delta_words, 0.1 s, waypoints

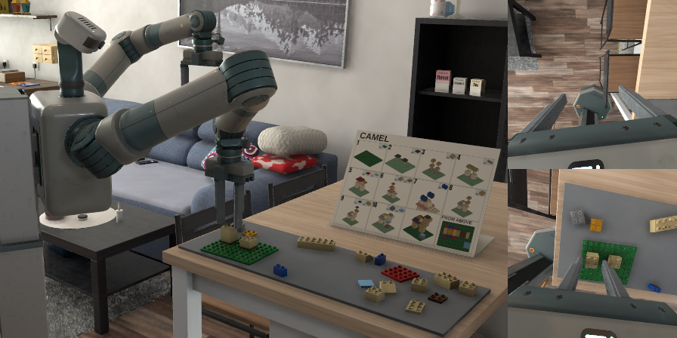R -59 581 1645, 0 100 0, 80 0 -60, 46. L -164 343 2157, 0 100 0, 86 0 -51, 128. Base. Camera 1546, 0 26 97, 100 -1 0

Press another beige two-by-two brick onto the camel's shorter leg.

R right 9 up 29 near 9 tipaway 0 open 1 L near 1 tipaway 0 B500501500
